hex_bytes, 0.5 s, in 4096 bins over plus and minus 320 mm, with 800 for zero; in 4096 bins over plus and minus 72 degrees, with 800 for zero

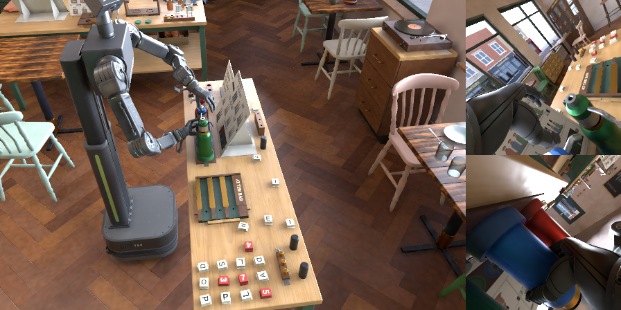R -158 1201 1568, 99 0 11, -11 0 99, 63, tips 12 2 104, 18 78 105, 3 79 105, -10 79 102, -24 80 90. L -132 1050 1521, 24 96 -15, -82 28 50, 58, tips 12 -5 105, 20 -76 105, 5 -75 105, -8 -33 55, -18 -33 50. Base. Camera 1312, 0 66 75, 100 1 0

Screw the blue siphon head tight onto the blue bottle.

80080280080080080065180080080080080080080080080080080080080080080078F90280D6A980684948880182E8008007F67FF8007F08008007FA8067FF7FE805800800800
